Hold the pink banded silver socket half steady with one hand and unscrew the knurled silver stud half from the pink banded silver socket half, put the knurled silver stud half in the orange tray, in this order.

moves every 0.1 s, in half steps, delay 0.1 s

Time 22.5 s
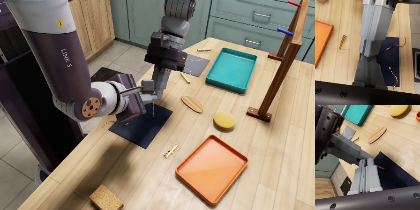C546 R496604354552558563537551422003e454502321 L499606356474581447419512557004e510490388

R497496499500502500510
R496496500500502500508
R496498500
hold
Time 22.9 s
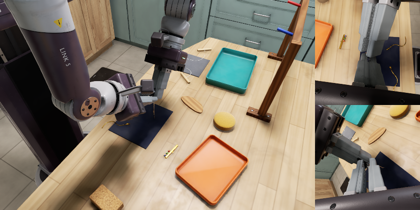C546 R496603354553558562536551422011e453502322 L499607356475581447419512557004e510490388

R498498501510508510500
R498498501532534537500
R498500501551554558500
R498500501557560564500
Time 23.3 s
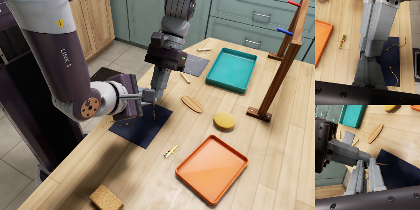C546 R496603354552557563503573431011e455502321 L499607356475581447419512557004e510490388

R498498501555560565500
R498498501558562566500
R498498501558562566500
R498498501558562566500
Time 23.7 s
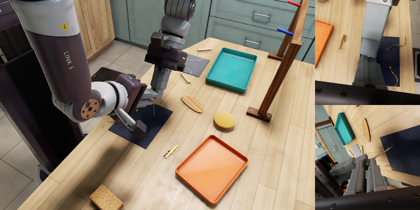C546 R496603354553557563440577480011e458502320 L499607356475581447419512557004e510490388

R498500501558560566500
R500498500558562566500
R497498499558562566500
R498498501558562566500
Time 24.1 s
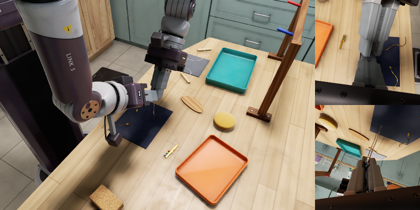C546 R496603354553557563415540535011e459502319 L499607356475581447419512557004e510490388

R498500501558560566500
R498498501558562566500
R498498501558562566500
R498498501558560566500
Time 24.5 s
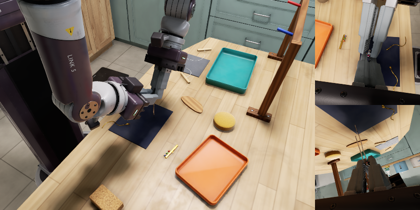C546 R496603354553557563439475575011e461501318 L499607356475581447419512557004e510490388

R498500501558560566500
R497500499558562566500
R498498501558562566500
R498498501558562566500
